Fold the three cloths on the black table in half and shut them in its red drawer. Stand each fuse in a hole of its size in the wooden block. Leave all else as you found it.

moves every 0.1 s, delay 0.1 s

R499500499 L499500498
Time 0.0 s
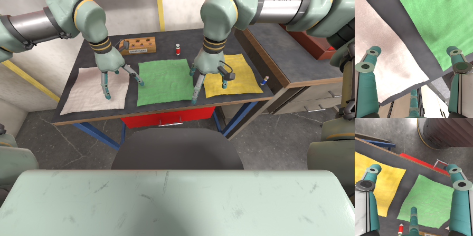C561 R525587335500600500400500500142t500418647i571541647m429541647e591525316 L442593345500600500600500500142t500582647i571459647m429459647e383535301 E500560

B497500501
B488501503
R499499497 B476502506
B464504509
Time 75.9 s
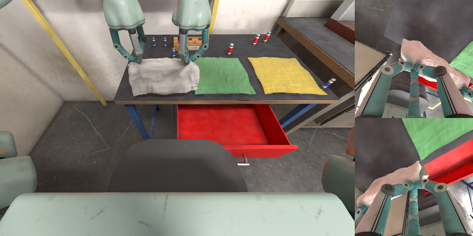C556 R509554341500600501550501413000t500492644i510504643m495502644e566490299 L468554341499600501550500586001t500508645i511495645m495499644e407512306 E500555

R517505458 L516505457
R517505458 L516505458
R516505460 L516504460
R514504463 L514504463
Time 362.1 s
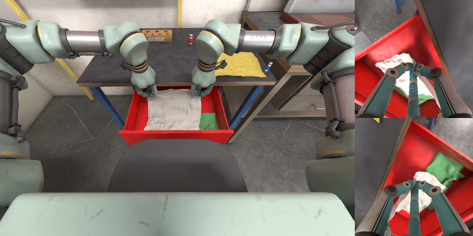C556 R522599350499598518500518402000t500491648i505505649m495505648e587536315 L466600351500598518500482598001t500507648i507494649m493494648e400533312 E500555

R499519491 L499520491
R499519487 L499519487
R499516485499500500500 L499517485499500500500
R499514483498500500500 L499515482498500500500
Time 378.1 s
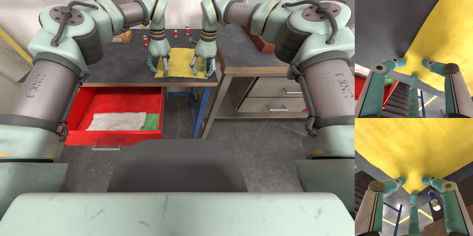C556 R528592382500600500597500525040t500472647i524514647m476514647e568528323 L479592385499600500551500586039t500528647i524486647m476486647e441530325 E500555

R500504498 L499503498
R500504499 L499504498m499500500
R500505499499500500500
hold
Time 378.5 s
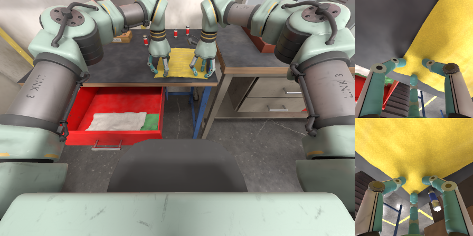C556 R529593383500600501597500525040t500472647i525514647m476514646e569530324 L480593386499600500550500586039t500528647i524486646m476486646e442532326 E500555

R499504499 L499503498
hold
hold
Lm499499501
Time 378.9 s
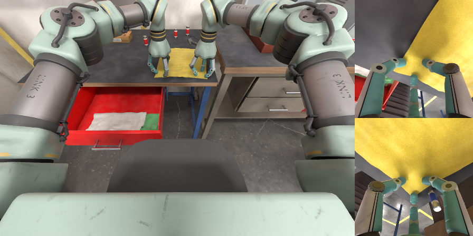C555 R529592385500600500597500525040t500472646i524514646m476514646e568529326 L480592387499600500550500587039t500528647i524487646m476486646e442530328 E500555

R500503499 Li501499501
hold
Lm498499501
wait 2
Rt500505500i496498500m504498500 L500503498t500494499i496502500m503502500
R499503498 Lt500495500m504502500
L501503498t500495500
R498503498t500501499i497498499m503499499 Lt500498499i494502498m505502498
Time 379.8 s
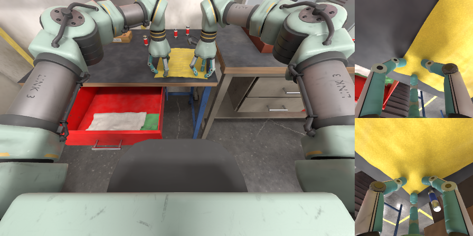C555 R529592385500600500597500525038t500475647i524514647m476514647e568529326 L480592387499600500550500587036t500524646i524487647m477487647e442530328 E500555

Rt500504498i492495497m507496497 Lt500495498i489505497m509505497
R497504499t500507497i488493495m511493495 L502503499t500493497i486507495m512507495
R497503498t500507498i488493496m511494496 Lm509505497
Lt500496499m506503498
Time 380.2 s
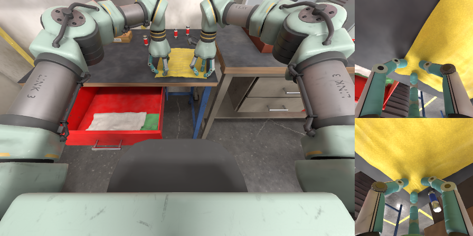C556 R528593382500600500597500525028t500480645i520512645m481511645e567529323 L479593385499600500551500586023t500519645i519489645m484491644e442531326 E500555

R500501498t500503499m504498499 L501501497i496502499m502501500
R501502498t500503500i497498499 Lt500500501i501500501m499499501
Rt500501500i500500501m499500501 L500502497t500501501i503498502m497498502
Rt500500501i502501501m497501502 Lt500501501i504498502m496498502
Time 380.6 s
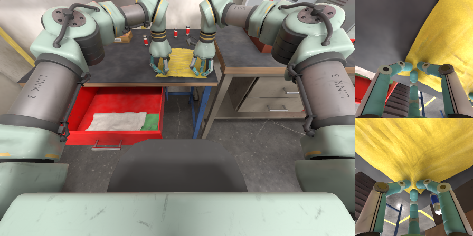C556 R527593382500600500597500525013t500484644i512507643m488507642e567529323 L480593385499600500551500586011t500516644i511494643m489494643e442531326 E500555

Rt500499501i503502502 Lt500502501i503498502m496498502
Rt500498502i504502502m496502502 Lt500502502i503498502
Rm497502502 Lm497498502
Ri503502502m497502502 Lt500503502i503498502
Rm497502502
Rt500498501 L501501498499501499500t500505502i504497502m496497502
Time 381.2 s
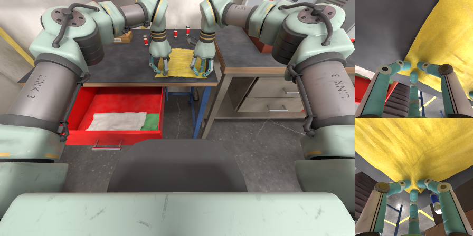C555 R528594383499600500597501525017t500484645i514509645m485508645e568531324 L481594386499600501550500587016t500517645i514492645m486492645e442532326 E500555

Ri503501501 L501500499t500510502i510494502m491495502
L501498500t500515502i514492502m486492502
L501497501t500515501i514492501m486492501
L500497501499500500500t500513500i513493501m487493501
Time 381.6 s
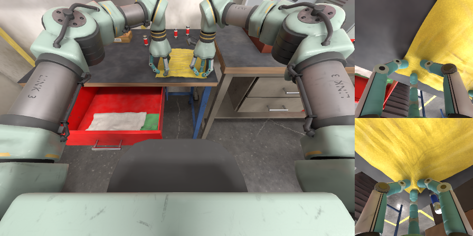C556 R527593382499600500597501525018t500483645i515508645m485508645e567529323 L480592386500600500551500586034t500526646i521488646m478487646e442531326 E500555

Lt500507500i510494501
L500498499t500502500i505497500m497499500
Lt500499500i500500501m501500500
Lt500498500i498501500m502501500
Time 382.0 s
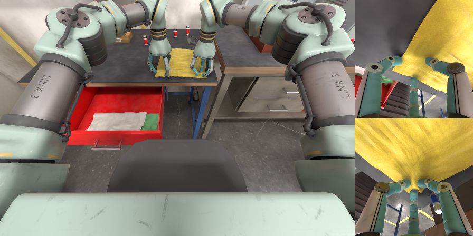C556 R527593382499600500597501525018t500483645i515508645m485508645e567529323 L480592386500600499551501586056t500536646i531482647m469482647e444531326 E500555

hold
L500500498
L500501498
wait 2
L500501498i499501500
hold
L500502498
L500503499
Li498500500
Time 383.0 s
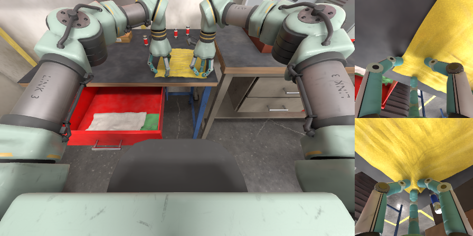C555 R528594383500600500597500525018t500483645i515509645m485508645e567531324 L481593387500600499551501586051t500534646i530483647m471483646e444533326 E500555

hold
L500503498i498501500
hold
L500504498
hold
L500503499
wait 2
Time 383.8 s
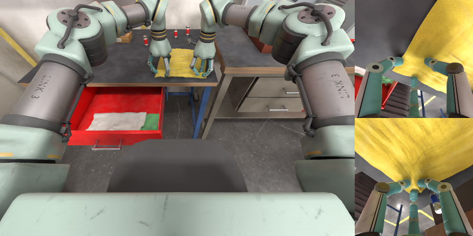C555 R528592385500600500597500525018t500483645i515509645m485508645e568529326 L481592388500600499550501586052t500534646i530483646m471483646e445531328 E500555

Lt500500501
hold
Lm501500501
Li497502500
hold
Lm501500500
Lt500494500i495503500m506503500
Lm505503500
L501504498t500493500i499501500
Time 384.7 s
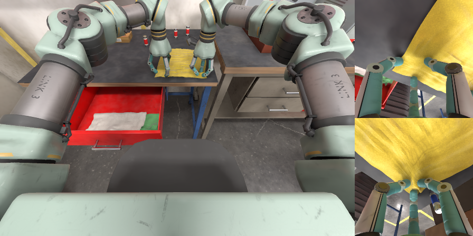C555 R528592385500600500597500525018t500483645i515509645m485508645e568529326 L481591388500600499551500586051t500533647i529483647m471483647e445531328 E500555

Lt500497499i497502499m504502499
L500503498t500494498i492505498m509505497
L500503499t500492497i487507496m513508496
L500503499t500492497i486507496m513508496
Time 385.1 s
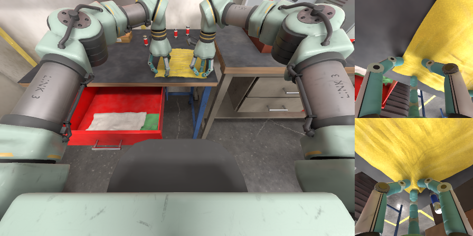C555 R528592385500600500597500525018t500483645i515509645m485508645e568529326 L481591388500600499550501586046t500527647i529484647m473484647e445531328 E500555

Lt500494498i488507496
L502502498i494504498
Lt500499501i499501501m500500501
L502502497i502499502m498499501
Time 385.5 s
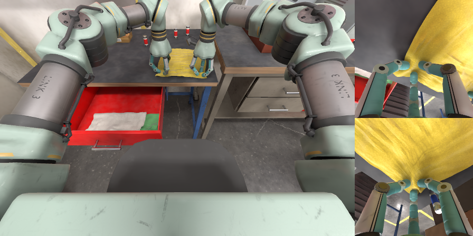C556 R527593382500600500597501525018t500483645i515509645m485508645e567529323 L481593386500600499551500586020t500519644i516491643m486492643e444532326 E500555

Lt500501501i503498502m497498502
L502503497i503498502
Lt500502502m497498502
Li503498502
hold
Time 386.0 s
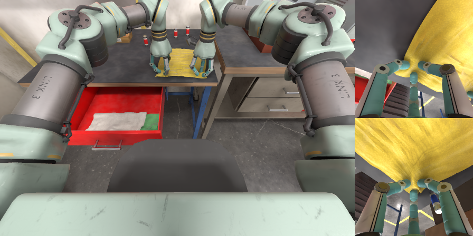C555 R528594383500600500597500525018t500483645i515509645m485508645e567531324 L481594387500600500551500586021t500518645i517490644m484491645e445533327 E500555

L501504497
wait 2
Rt500500501i500500501m500501501 Lt500500501i500500501m500500501
Rt500503500i496498499m504498499 L502504497t500497499i496502499m504503499
R500504498t500505498i493496497m507497497 L502503496t500494498i493504497m507504497
Rt500506498i492496497m507496497 L503503497m507505497
R500503499
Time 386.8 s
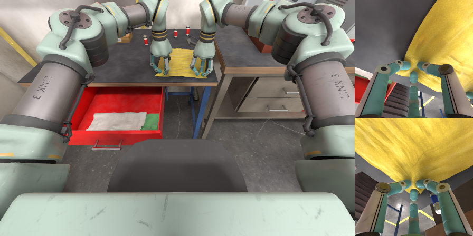C555 R527594383499600500597501525011t500485644i511506643m489506643e567531324 L482594387500600500551500586014t500516644i513492643m488493644e445533327 E500555

Lt500496499m503502499
R502503499t500504499i497498499m503499499 L501502496t500496499i498501500
Rt500504499
Lm501501500
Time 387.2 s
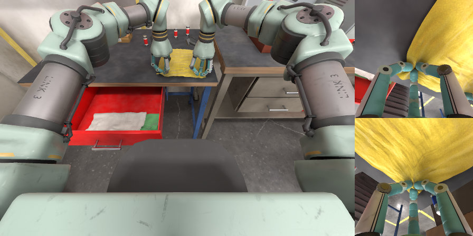C556 R527593382499600500597501525006t500487644i508505643m490505643e566530323 L482593386501600500551500586006t500513643i510494642m492495642e445532326 E500555

R503503499500500499500t500504499m504499499 Lt500497500i498501500m502501500
hold
R503503499t500503499i499500500m503499499 Lt500496499
Rt500502500m501500500 Li497502499m503501499
Rt500505498i496498498m504498498 Lt500493498i494504497m506503497
R503502499t500509496i491495495m510495495 L500501497t500491496i492505495m508504495
R503501499t500510496i491495495m510495494 Li491505495m508504495
